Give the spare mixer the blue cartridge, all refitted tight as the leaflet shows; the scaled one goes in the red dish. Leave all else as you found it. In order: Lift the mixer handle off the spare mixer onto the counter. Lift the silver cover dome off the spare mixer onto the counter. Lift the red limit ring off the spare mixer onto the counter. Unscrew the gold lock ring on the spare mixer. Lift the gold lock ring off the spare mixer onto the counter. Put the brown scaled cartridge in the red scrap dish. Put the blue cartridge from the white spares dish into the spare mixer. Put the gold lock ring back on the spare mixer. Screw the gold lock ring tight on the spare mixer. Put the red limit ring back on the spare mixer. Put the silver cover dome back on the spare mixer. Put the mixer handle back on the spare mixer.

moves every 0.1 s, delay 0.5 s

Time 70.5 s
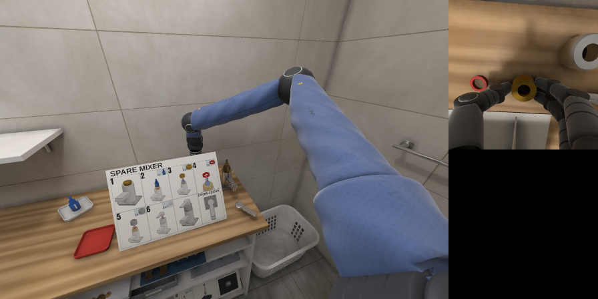C528 R465647422500600499594501533044t500465677i515532678m485532678e559516388

R527454499500500498500t500507499i500494499m500494499e520477488
R531455499500500497500t500497502i500501501m500501501e520475486
R532456499501500496500
R534459499501500496500
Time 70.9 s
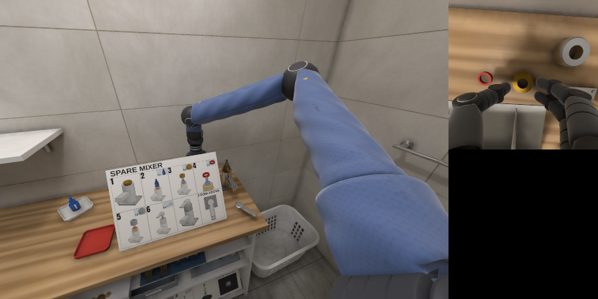C528 R467636422499600500594501533042t500467676i515531678m485531678e565510385

R536461499500500496500
R541469499500500496500
R542480499
R532503499500501498500e519503495
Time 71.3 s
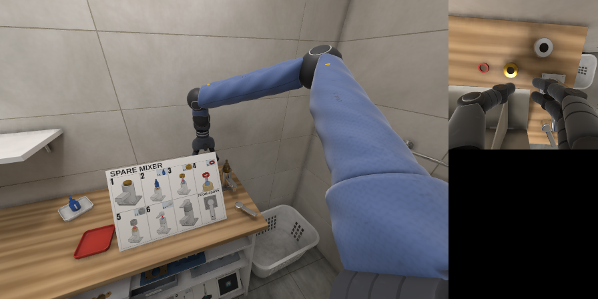C528 R479618423502600501594498533032t500472676i515527677m485527677e575499379

R517521500500501498500e507510503
R505523499e499512507
R500515499
R500507498
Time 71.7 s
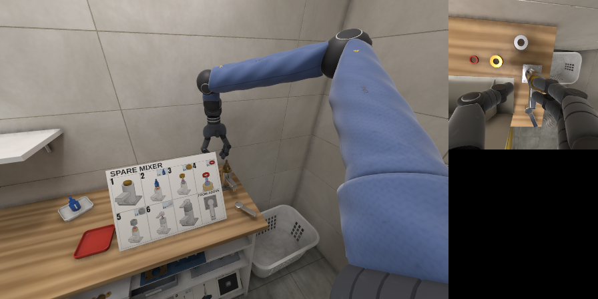C528 R496603423505600502594494533036t500470677i515528678m485528678e588494373

R500502498
R500500498
hold
hold
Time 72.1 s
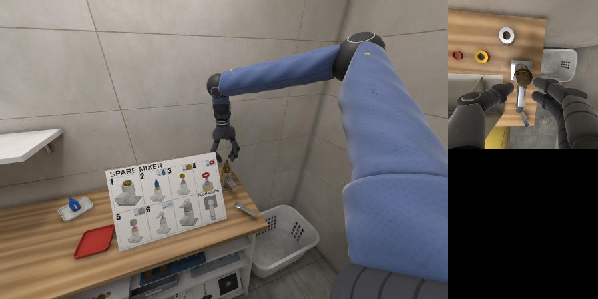C528 R502610423507600502594492533036t500470677i515528678m485528678e590498374

hold
R499504499
R499510499t500504500i500497500m500496500
R500511499t500503499i500498500m500499500
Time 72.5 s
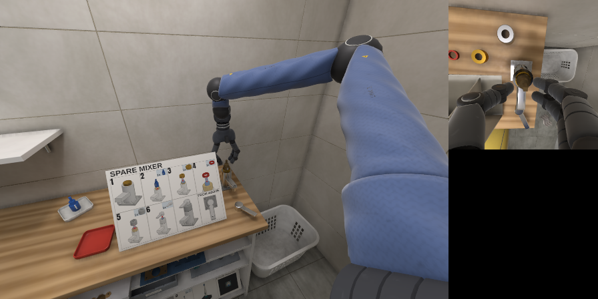C528 R502612423507600502594492533036t500470677i515528678m485528678e590498374

R500509499t500503500i500497500m500498500
R500506498501499500500t500503499m500499500
R500502498t500505498i500497499m500496499
Rt500501500i500499500m500499500
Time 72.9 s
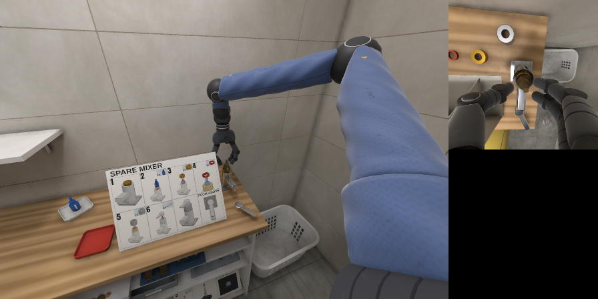C528 R502615423508600502594492533035t500471677i515528678m485528678e590500375

Rt500503500i500497500m500498500
R499499499t500502502i500497501m500497501
Rt500503501i500496501
Rt500504500i500496500m500496500
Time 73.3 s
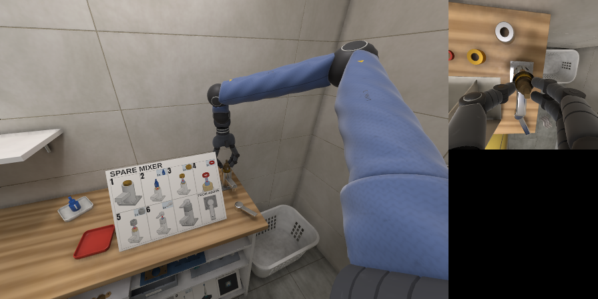C528 R502618423508600503594492533028t500475676i515525678m485525678e590501376

Rt500506500i500494500m500495500
Ri500494500m500495500
Rt500501500i500499500m500495500
Rt500502499i500497499m500498499
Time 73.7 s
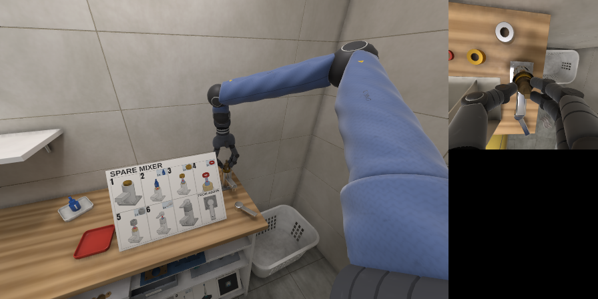C528 R502618423507600503594492533022t500478677i515522678m485522678e590501376

Rt500505498i500495498m500496498
Rt500507497i500494497m500495497
Rm500495498
R500497498
R500494498
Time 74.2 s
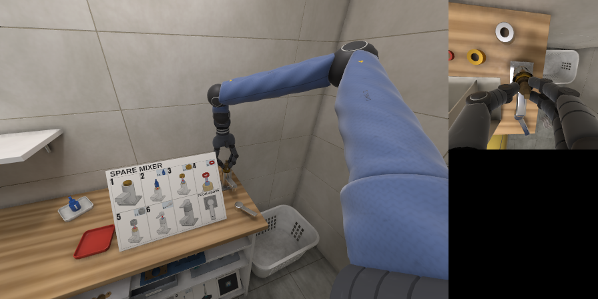C528 R502618423507600503594492533016t500481677i515519679m485519679e590501376

R500489498t500506498
R499486498
R499482499m500494498
R500477499t500507498i500493498e497490496
R493472500e491486496
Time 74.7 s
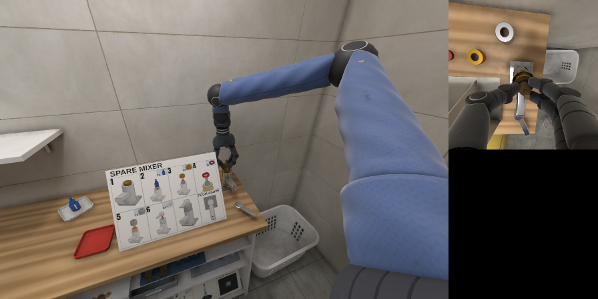C528 R502617423507600503594492533015t500482676i515519678m485519678e590501375

R482468501e477477495
R467473502e462472496
R455483501500500499500e453481502
R448493498e451493508
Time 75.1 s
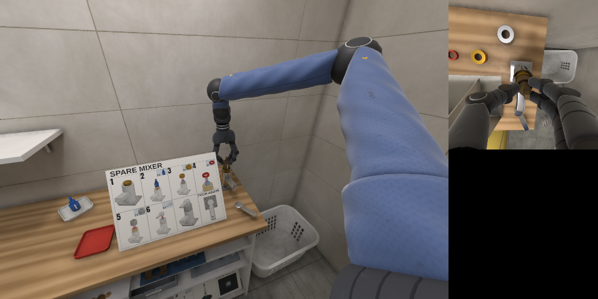C528 R502610423507600503594492533015t500482676i515519678m485519678e591497374

R447499495e454500509
R448503491e456503508
R448504489e456504507
R448504488e456505506
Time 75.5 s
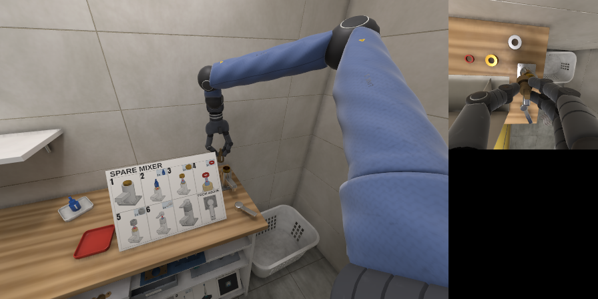C528 R489600425508600503594492533014t500483676i515519679m485519678e576487372

R448504486e456506504
R449506485e457507503
R449506485e457508502
R449506484e456509501
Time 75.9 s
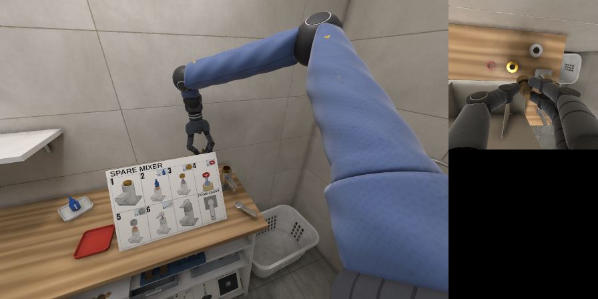C528 R467602422509600503594491533014t500483676i515519679m485519678e556487375

R450506483e456510499
R449506482500497501500e455509497
R449506482500492501500e455508494
R450506482500488501500
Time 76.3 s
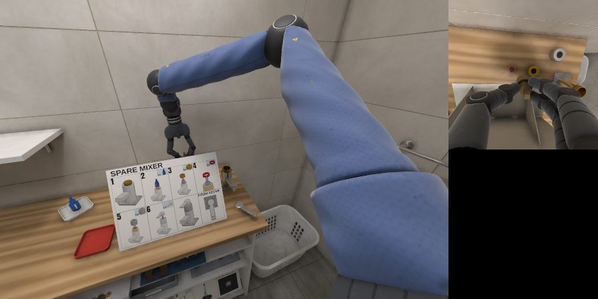C528 R448604417509600503594491533014t500483676i515519679m485519678e541488376

R451506481501486500500
R452506481501484500500
R452507480500483501500
R455506480500483501500
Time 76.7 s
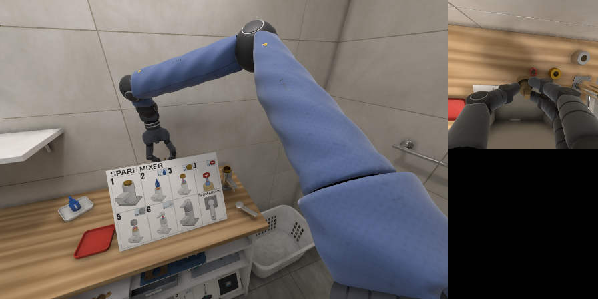C528 R423608409508600503592491538014t500483676i515519679m485519678e517491373

R458505480501483501500
R459505479501482501500
R461505477500482500500e466512487
R463506475500483500500e468511486
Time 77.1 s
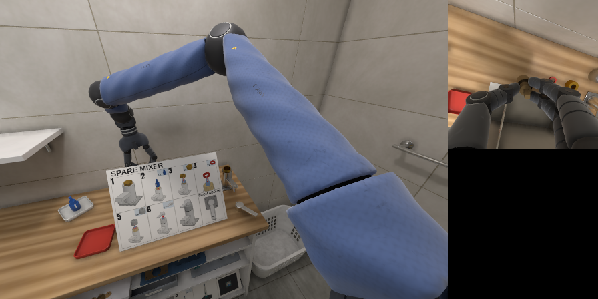C528 R402611402507600504581491559014t500483676i515519679m485519678e498493368

R465507472501483501500
R468506467501482501500
R474506461500482500500
R482506455500483500500
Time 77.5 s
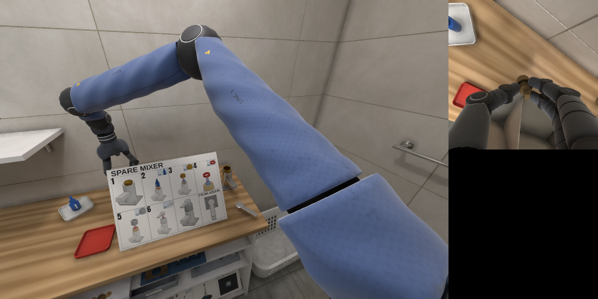C528 R386614394506600506565491576014t500483676i515519679m485519678e486494363

R492505450500484501500
R501503446500485501500
R508501447500486500500
R512502448500489500500
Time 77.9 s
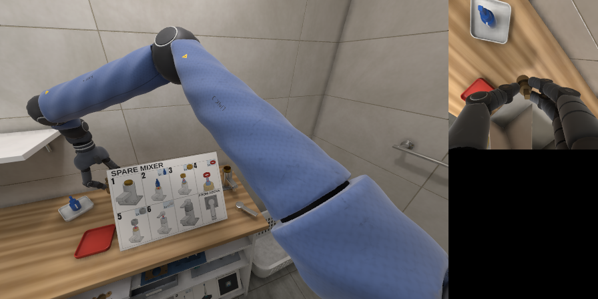C528 R370617380504600508539491592014t500483676i515519679m485519678e472496354

R516506449499493500500
R516513456
R514520469
R509521482
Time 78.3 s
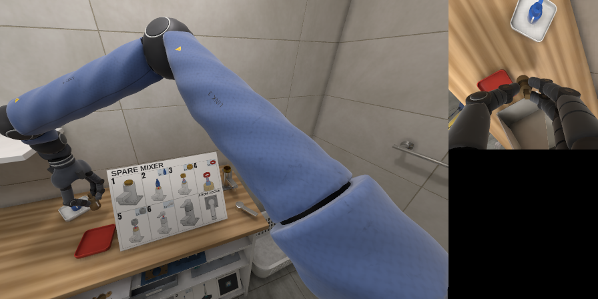C528 R370619358502600509517491598014t500483676i515519679m485519678e471492351

R504516492
R501510497
R500505499
hold
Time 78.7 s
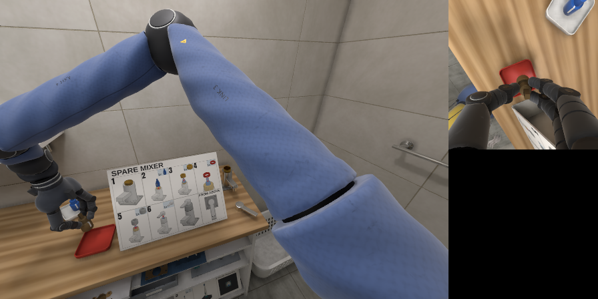C528 R376625340501600509511491599014t500483676i515519679m485519678e473492352

R500500499
hold
hold
hold
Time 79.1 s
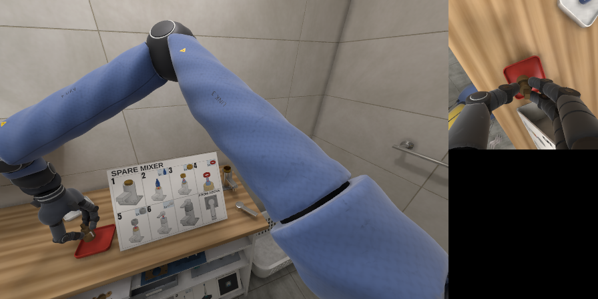C528 R377631338501600508511491599014t500483676i515519679m485519678e472495353

hold
hold
R500499499
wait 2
R501504502501500501500
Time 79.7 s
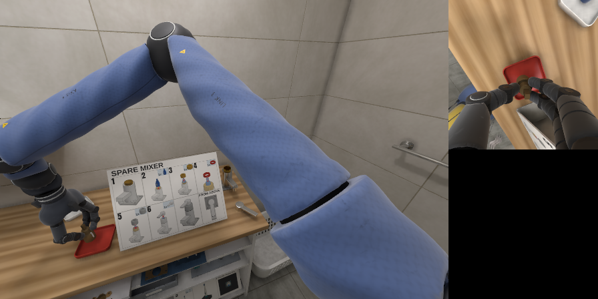C528 R377631338501600508511492599014t500483676i515519679m485519678e472495353

R503509505
R504513505501500501500
R503514505
R502511502
R500507500
R500504499
R500502499
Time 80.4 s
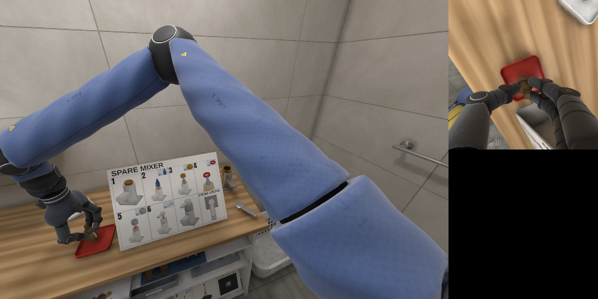C528 R378634340500600509511491599014t500483676i515519679m485519678e472496355

hold
hold
Rt500505498i500495498m500495498
R500499498t500498499i500501499m500501499
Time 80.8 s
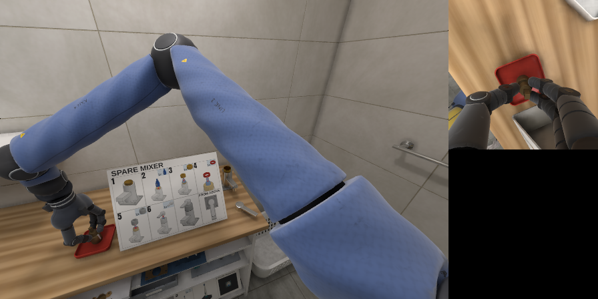C528 R379639341500600510511491599014t500483676i515519679m485519678e472500356

R500498498t500490500i500507500m500507500
R500496499t500488501i500509500m500509500
R500491499t500489501i500509500
R500484499i500505500
R500476499t500498500
R498473499501500501500t500497500i500503500m500503500
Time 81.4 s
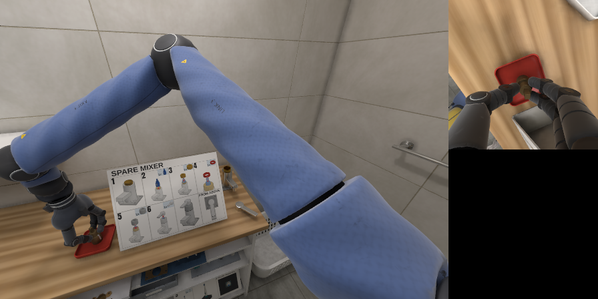C528 R379639341500600510511490599016t500482676i515519678m485520678e472500356

R487480502501503505500t500492500i500508500m500508500
R476491507500507509500
R470500511500509512500
R469504513501510513500
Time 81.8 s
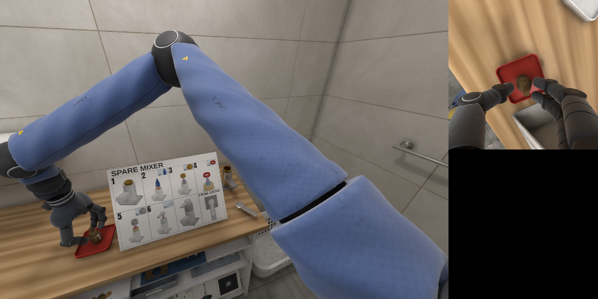C528 R379634341499600510512490599036t500470677i515528678m485528678e474496356

R471504513502510514500
R473504513502510514500e504515511
R476504514503510514500
R477503515504509515500
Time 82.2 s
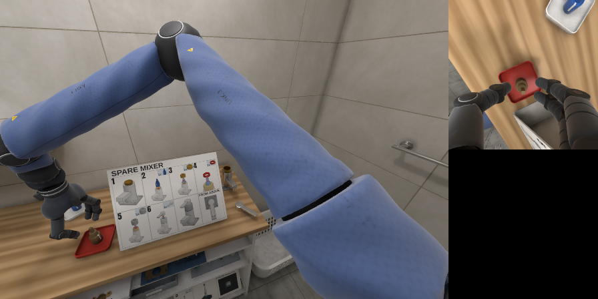C528 R373628343493599511517491598048t500464677i515534678m485534678e475495357

R479503516504509515500
R482503517505510514500
R484502517505510514500
R485502516506509514500
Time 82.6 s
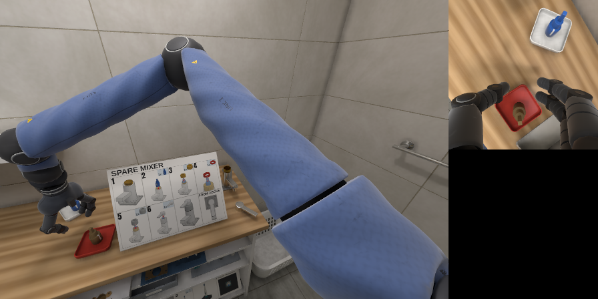C528 R360630349476596515533494594052t500462677i515536678m485536678e476501360

R487502517507509513500
R488502517507508512500
R489504516506507511500
R492505513505506508500
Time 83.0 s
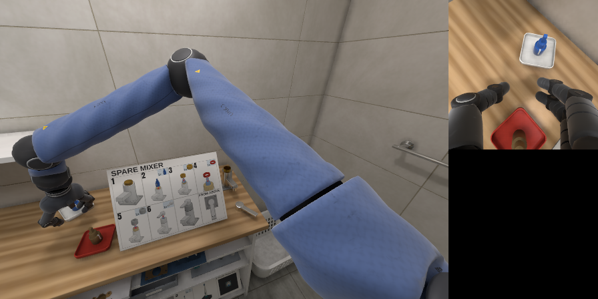C528 R350631357459588526549497587052t500462677i515536678m485536678e478508365

R495504508504503505500
R497502502
R498500500
hold
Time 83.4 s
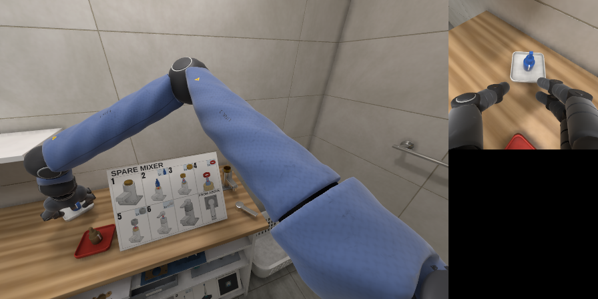C528 R344632366449577539560500580052t500462677i515536678m485536678e477513366

hold
hold
R491503506
R482508513
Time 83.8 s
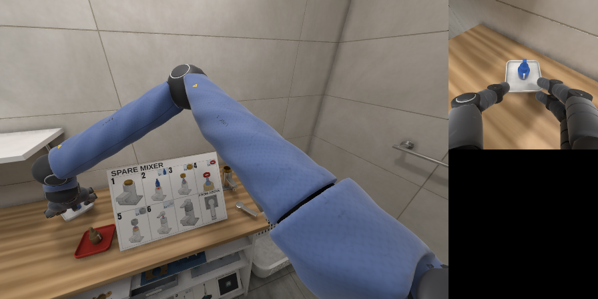C528 R342634369446572544563500578052t500462677i515536678m485536678e476515366

R472512520
R468513524e480520493
R477515516500500500500e483518494
R490513506t500504500i500497500m500497500e491517499
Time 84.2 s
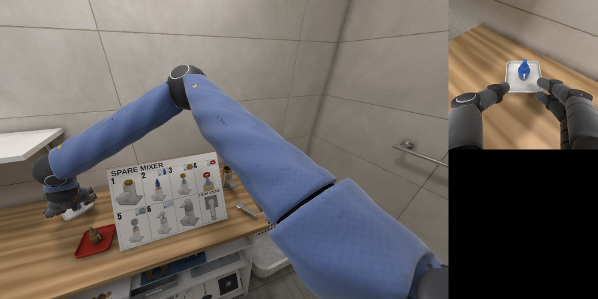C528 R340635371446572544563500578052t500462677i515536678m485536678e475516366

R498510501t500504499i500497499m500497499e496513501
R501507500t500503500i500497500m500497500
R501503499t500503499i500497499m500498499
R500501499t500501500i500501500m500501500
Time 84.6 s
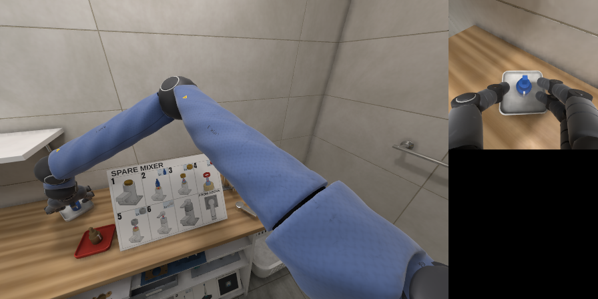C528 R329642379446572544563500578052t500462677i515536678m485536678e468523364

Ri500500501m500499500
Rt500499500i500500501
Rt500504500i500496500m500497500
Rt500512500i500488499m500489500
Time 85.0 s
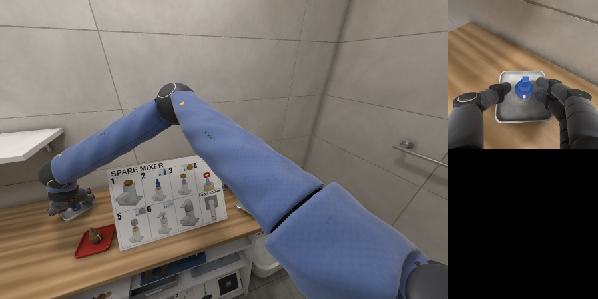C528 R329645380446572544563500578046t500465677i515533678m485533678e467526364

Ri500488499m500489500
Rt500501500i500498500m500499500
Rt500502499i500499500m500498499
Rt500505497i500497498m500496498
Rt500508497i500494498m500493498
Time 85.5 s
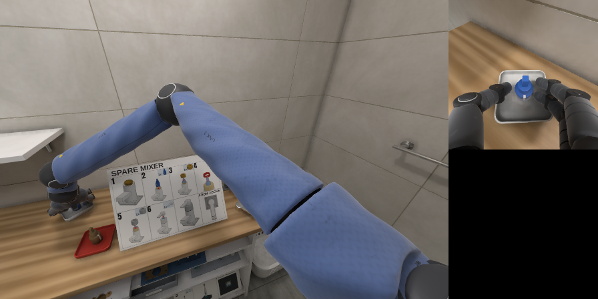C528 R329645380446572544563500578044t500466676i515533679m485532678e467526364

R500496498t500507498
R500492498t500505499i500496499m500495499
R500487499t500503500i500497500
R502485499500502500500m500496499
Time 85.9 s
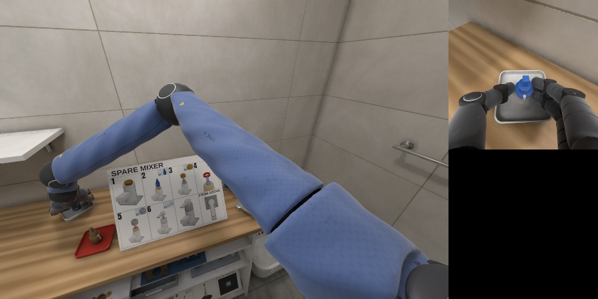C528 R329645380446572544563500578030t500474676i515525678m485527678e467526364

R512486500500507500500t500504499
R523488500501513500500
R529492502501517501500
R529497504501518500500t500506498i500496499m500495499
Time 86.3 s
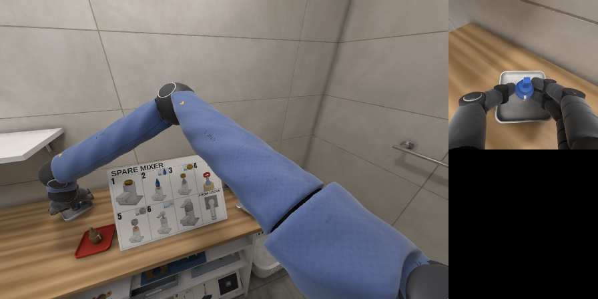C528 R329644380446572544563500578028t500475676i515524677m485526678e467526364

R529500507500519499500t500507498m500494499
R528500508500520499500i500495499
R528500510500520500500t500507498
R528500511500520499500m500493498
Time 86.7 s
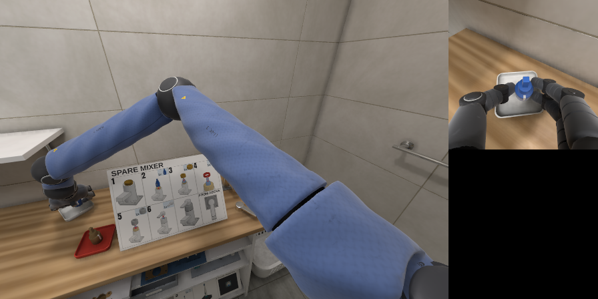C528 R335638380452571551573500569028t500474676i515524678m485526678e468521363

R530501513500519499500
R530502514500519499500e488499490
R529506513501517499500e486493486
R523507510501513499500e488499490
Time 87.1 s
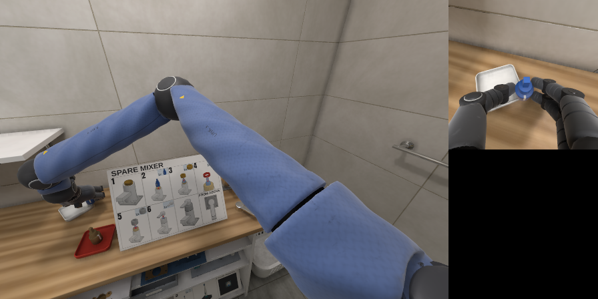C528 R348638384467571562589501546028t500475676i515523678m485526678e466523362

R514511505500508499500
R505514501t500506499i500496499m500495499
R500512499t500505499
R499506499i500497499
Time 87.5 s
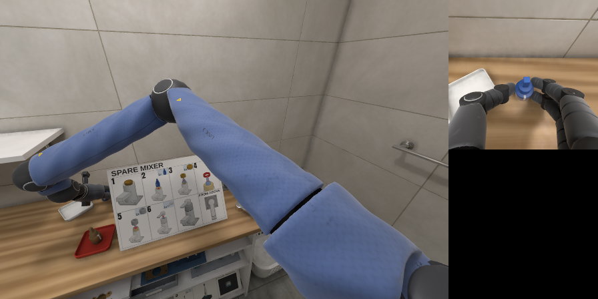C528 R362639390485572568598501521027t500475676i515523678m485526678e463521359

R500503499
R500502499
R500502499
Rt500506498i500496499
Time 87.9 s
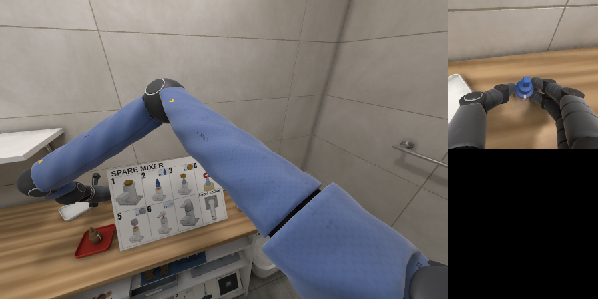C528 R367645393492572569599500512028t500475676i515523678m485526678e461524359

Rt500507497i500495498m500494498
hold
Rt500505499i500496499m500495499
Rt500502500i500499500m500499500
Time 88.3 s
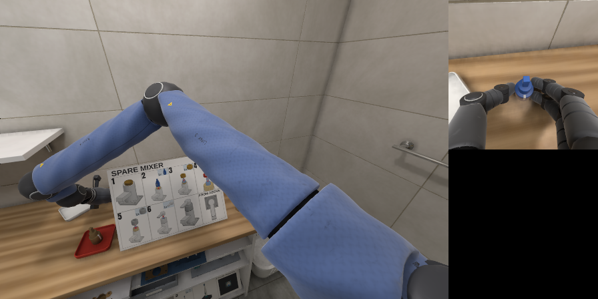C528 R367646393492572569599500511028t500475677i515523678m485526678e460525359

Rt500499500i500501500m500501500
R500499498t500498500i500503500m500502500
R500497499t500497500i500504500m500504500
R500493499t500496500i500505500m500505500
R501489499t500492500i500509500m500508500
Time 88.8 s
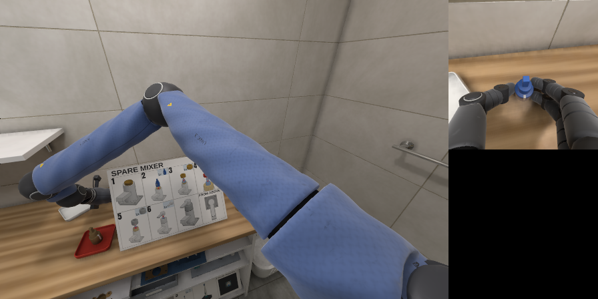C528 R367646393492572569599500511028t500474676i515523678m485526678e460525359

R501484498m500505500
R500481499499500500500t500501500i500501500m500501500
R499481500494500498500t500506500i500495500m500496500e506484499
R500484501489500497500t500503500i500497500m500497500e508478498
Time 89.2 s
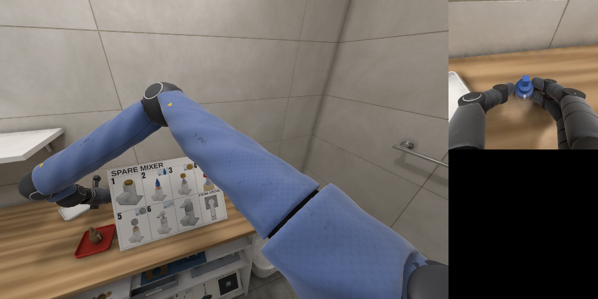C528 R367646393492572569599500511034t500472676i515526678m485529678e461524358

R499483501485499497500i500500501m500499500e513484504
R499482501483499496500t500503499i500498499m500497499e517493510
R500481502482499496500t500501500i500499500m500497500e513499510
R498481501481499496500t500502500i500498500m500499500e507494503
